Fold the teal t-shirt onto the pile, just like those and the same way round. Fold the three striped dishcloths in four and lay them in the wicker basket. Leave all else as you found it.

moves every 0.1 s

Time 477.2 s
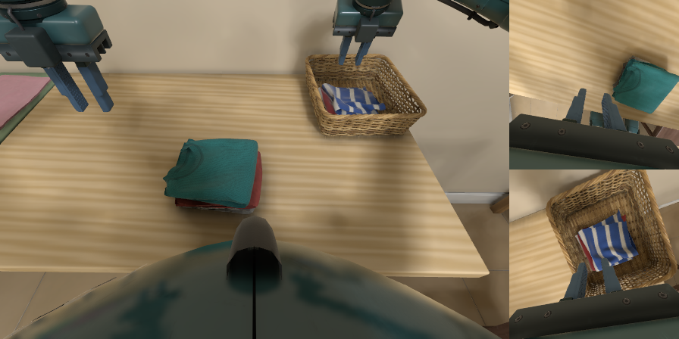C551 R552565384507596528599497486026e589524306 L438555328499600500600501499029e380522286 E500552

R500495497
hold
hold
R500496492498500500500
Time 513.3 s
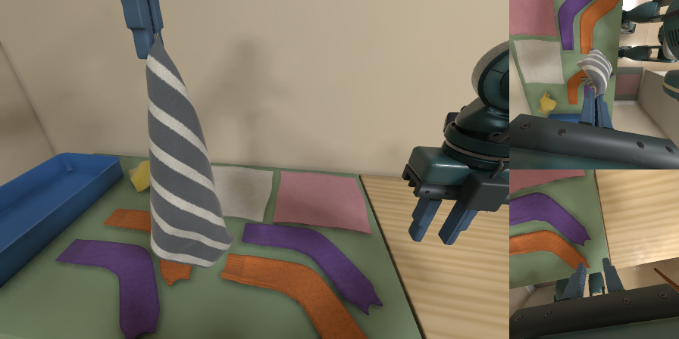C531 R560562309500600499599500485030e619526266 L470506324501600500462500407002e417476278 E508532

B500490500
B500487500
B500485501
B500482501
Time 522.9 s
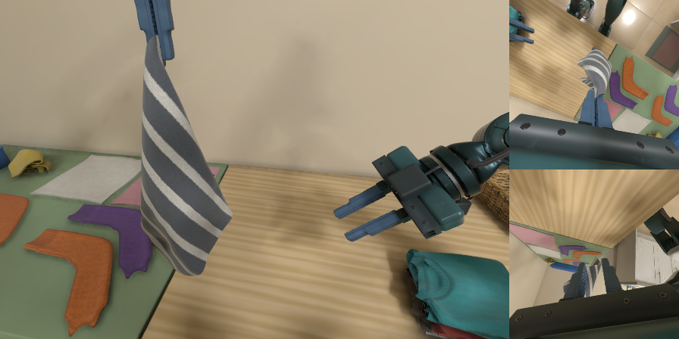C531 R530562315424565505521532408027e624540259 L473506326500600500400500493002e417482287 E508532

R490499502493506510500 L500500501500511500500
R490499502493506510500 L500500501500511500500
R490499502493506510500 L501500501500511500500
R490499502493506510500 L501500500500511500500e502498498
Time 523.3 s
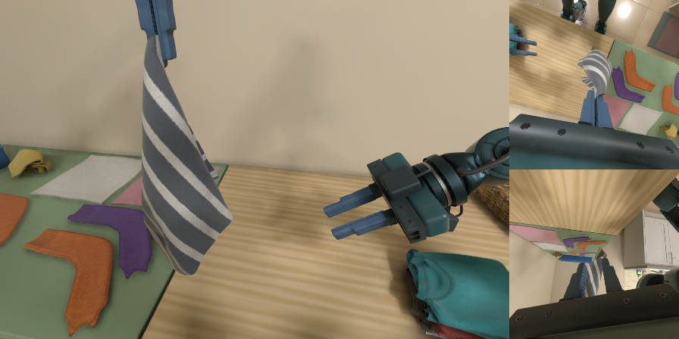C531 R526561316416553506508525403027e624543259 L473506326500600500400500509002e417483288 E508532

R490499502492507511500 L501500500500511500500e502495494
R490498502492507511500 L501500500500511499500
R490499502493506510500 L501500501500511499500
R490499503494505509500 L500500501500511500500
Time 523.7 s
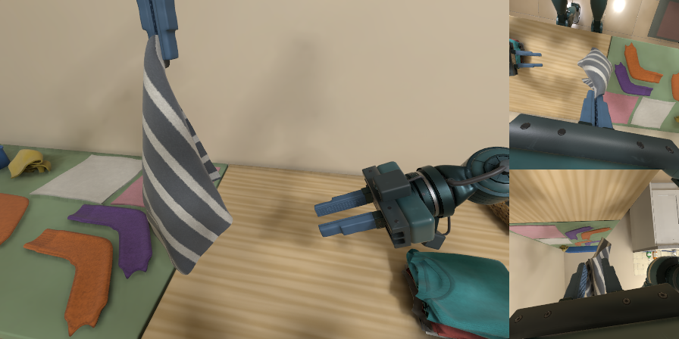C531 R522561317409541509496514401027e624547259 L473506326500600500403500525002e417482287 E508532

R491499503494505509500 L500500501500511500500
R492499502494505508500 L501500500500510500500
R493499502494505507500 L500500500500508500500
R494499501495504506500 L500500500500507500500
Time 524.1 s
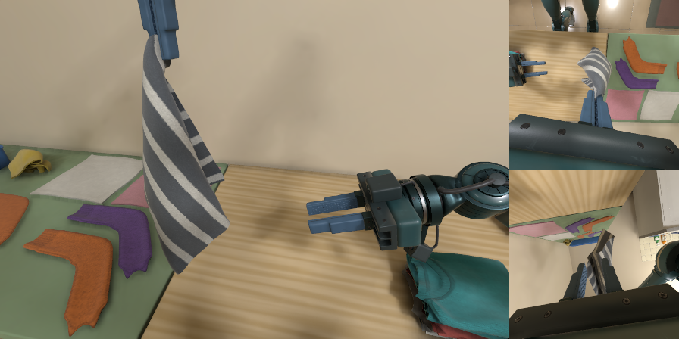C531 R518560318406531513488505401027e624549259 L473506326500600500408500538002e417483288 E508532

R495499501496503506500 L500500500499506500500
R496500501498502504500 L500500500499504500500e502498498
R497500501498502503500 L501500500500503500500e502496495
hold
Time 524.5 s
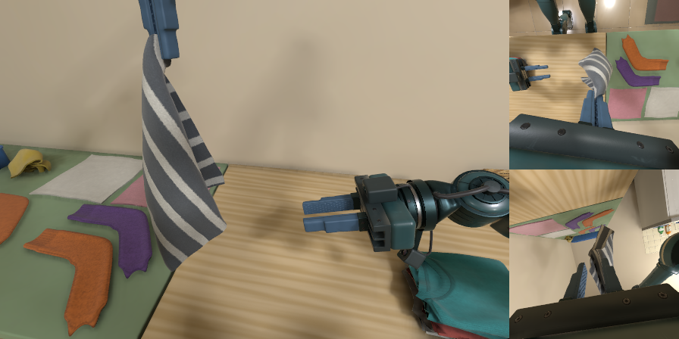C531 R517560318405526515485500401027e624551259 L474506326500600500410500543002e418482288 E508532

hold
hold
hold
hold
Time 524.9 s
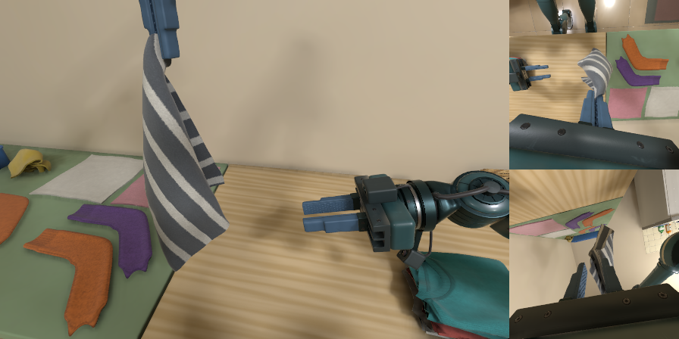C531 R517560318405526515485500401027e624551258 L474506326500600500410500543002e418482287 E508532

hold
hold
hold
hold
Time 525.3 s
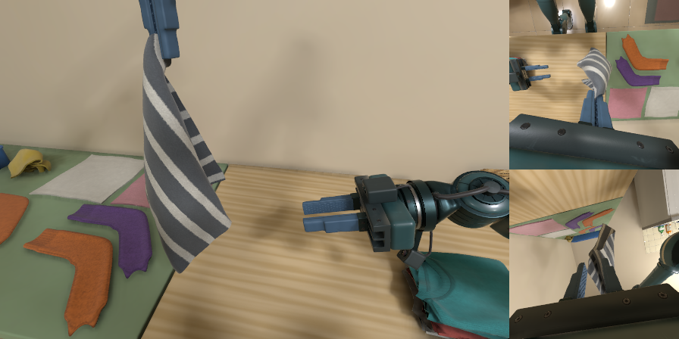C531 R517560318405526515485500401027e624551258 L474506326500600500410500543002e418482287 E508532

hold
R497496502e499493504
R493491505500500499500e497490509
R489487508500500497500
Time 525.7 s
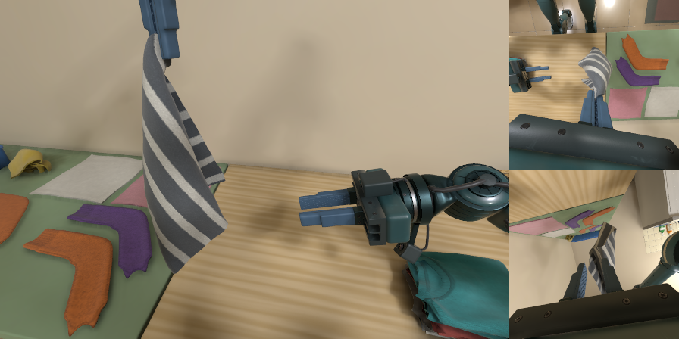C531 R515557320405527515485500401027e623549260 L474506327500600500410500543002e418482287 E508532

R486485510499500496500
R485485511499500496500
R484486511500500497500
R482488510500500497500
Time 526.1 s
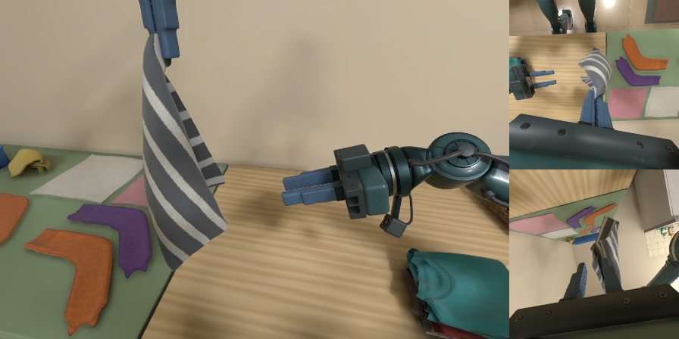C531 R508551324406532514485500401027e619543268 L474506326500600500410500543002e418482287 E508532

R481489509500500497500
R480491509500501497500
R480492509500501497497
R479493509500500497500
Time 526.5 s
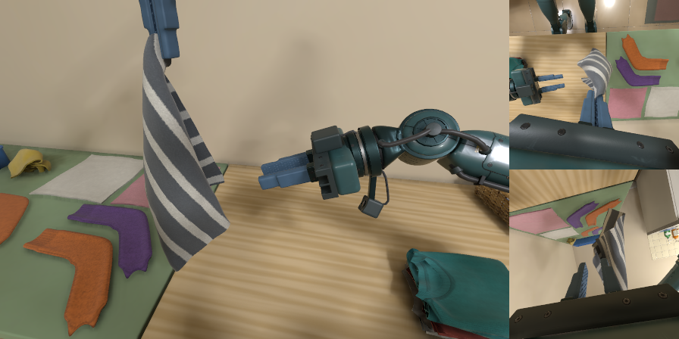C531 R500547328408537515485501401024e612538276 L474506326500600500410500543002e418482287 E508532

R479494508499500497500
R482496507
R487498505500500499500
R493499503 L500500500
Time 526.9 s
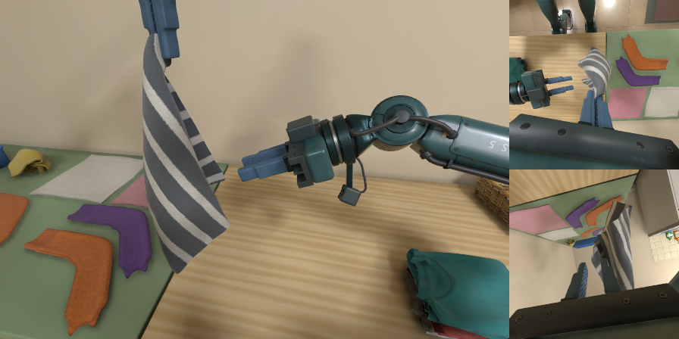C531 R493546331409539514485500401024e606534282 L474506326500600500410500543002e418482287 E508532

hold
hold
hold
hold
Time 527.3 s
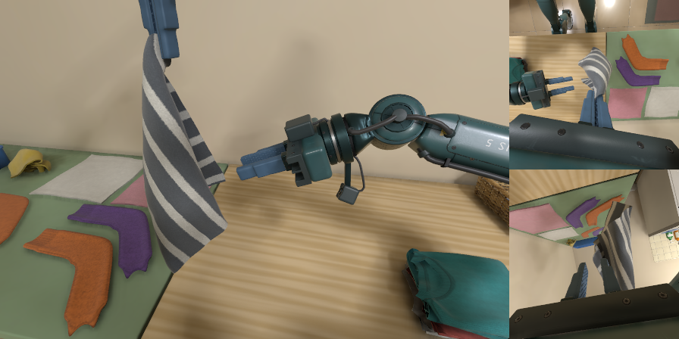C531 R493546331409539514485500401024e606534283 L474506327500600500410500543002e418482287 E508532

hold
hold
hold
R497501500
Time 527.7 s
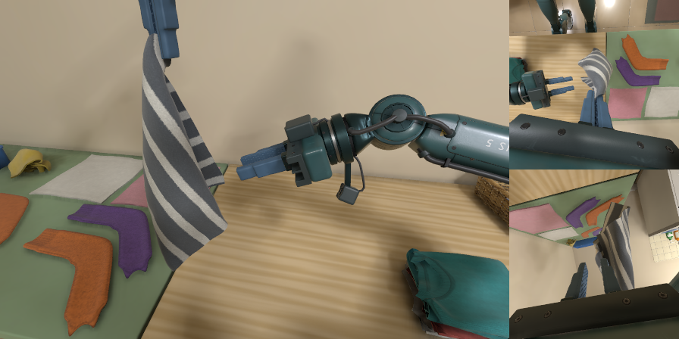C531 R493546331409539514485500401024e606534283 L474506327500600500410500543002e418482287 E508532

R494502501
R490503501
R489504502
R489504502
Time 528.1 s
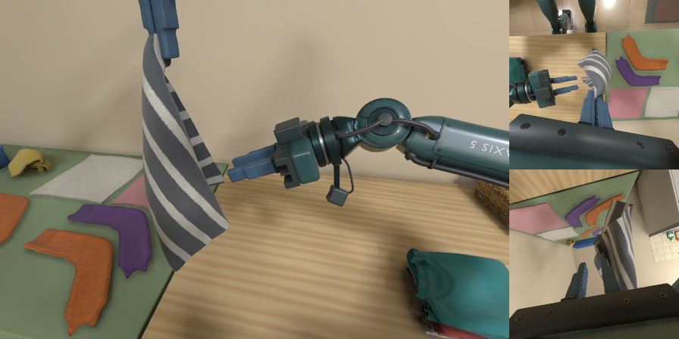C531 R488547332409539514485500401024e603533285 L474506327500600500410500543002e418482287 E508532

R489504502
R489504502500501500500
R488504501
R490503501
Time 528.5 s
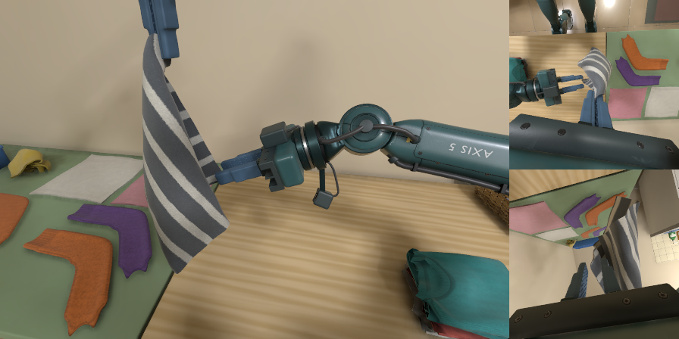C531 R484549332409539515484500401024e600533287 L474506327500600500410500543002e418482287 E508532

R492502501
R496502501
hold
R500500500
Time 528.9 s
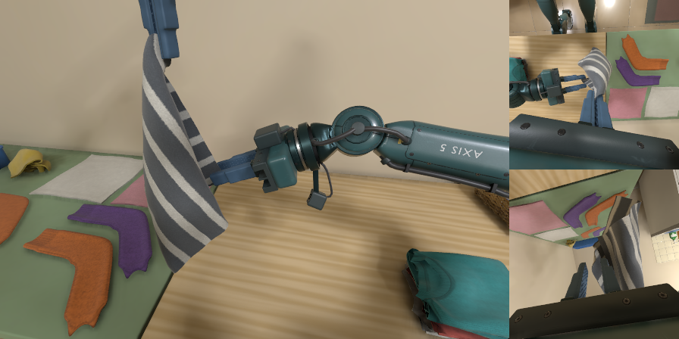C531 R482550333409539515484500401024e598533289 L474506327500600500410500543002e418482287 E508532

R500500500500500500492
hold
hold
hold
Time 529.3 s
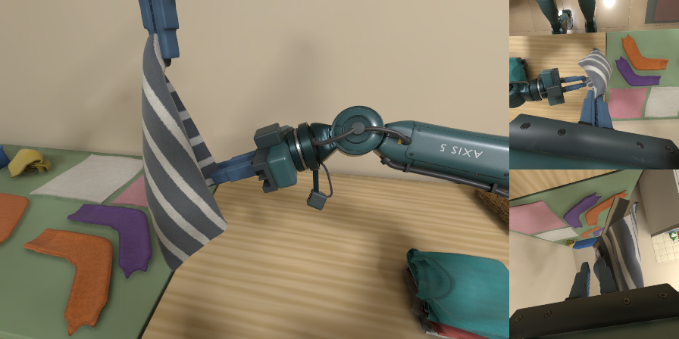C531 R482550333409539515484500401016e598533289 L474506327500600500410500543002e418482287 E508532

R500500500500500500493
hold
R500500500500500500493
hold
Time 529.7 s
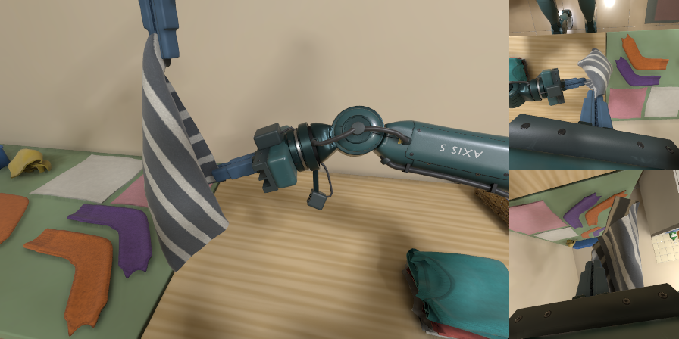C531 R482550333409539515484500401002e598533289 L474506327500600500410500543002e418482287 E508532

hold
hold
hold
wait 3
R502500499500500499500 L500500500500499500500
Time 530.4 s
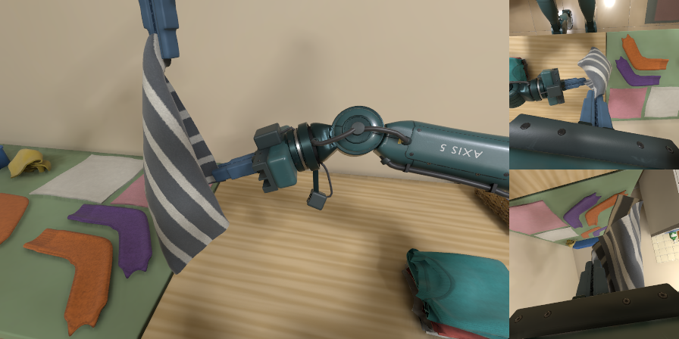C531 R482550333409539515484500401002e598533289 L474506327500600500410500543002e418482287 E508532

R504499499 L500500500500498500500
R506499499499500498500 L500500500500496500500
R508499498499500497500e504491496 L500500500500495500500
R510499498499500496500 L500501500500494500500
